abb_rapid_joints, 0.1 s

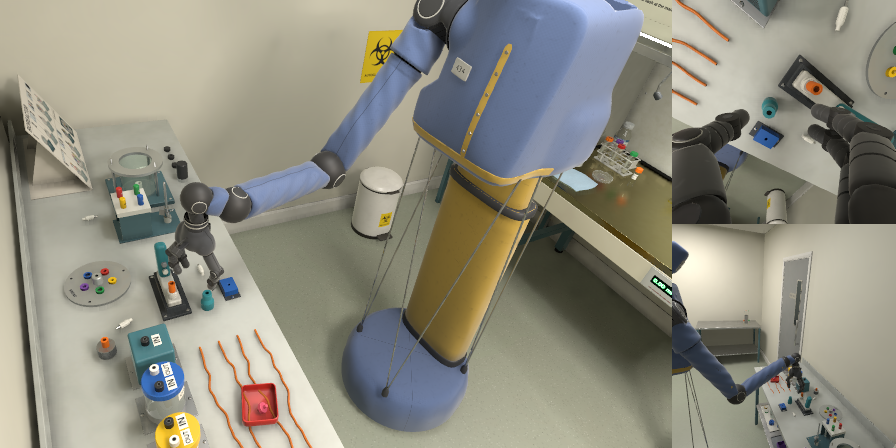R joints 30 5 -21 80 32 -109 51, 871 -171 138, 3 -7 -100, 43 -90 8, 80, tips 0 -58 177, 15 45 178, -15 45 178. Torso joints 927. Base. Camera 1231 767 1137, -52 -58 -62, -81 57 14
MoveAbsJ [29.8,5.0,-21.1,80.5,31.9,-109.2,50.5], vmax, fine, tool0;
g_MoveTo 80.3;
Set_thumb [0.0,-58.0,177.0];
Set_index [15.2,44.8,178.1];
Set_middle [-15.2,44.8,178.1];
Set_torso [927.0];
Set_base [0.0,0.0,0.0];

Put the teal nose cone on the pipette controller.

MoveAbsJ [27.2,3.2,-16.3,83.3,21.6,-107.9,32.3], vmax, fine, tool0;
g_MoveTo 61.9;
Set_thumb [0.0,-49.0,177.0];
Set_index [15.2,32.8,178.1];
Set_middle [-15.2,32.7,178.1];
Set_base [-0.1,-0.1,0.0];
